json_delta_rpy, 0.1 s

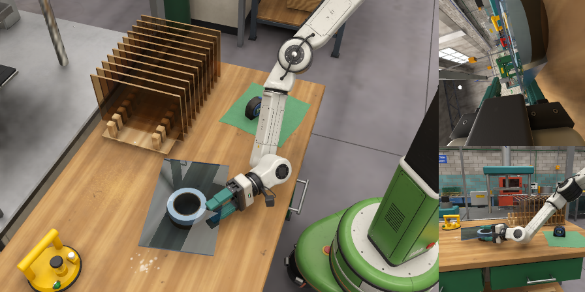R 60 668 68, -20 98 -9, -7 -10 -99, 52. Camera -563 939 1105, 60 -28 -75, -42 -91 0

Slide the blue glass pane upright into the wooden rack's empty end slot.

{"arm": {"position": {"x": 0.3, "y": 0.3, "z": 0.6}, "grip": 0.52}}
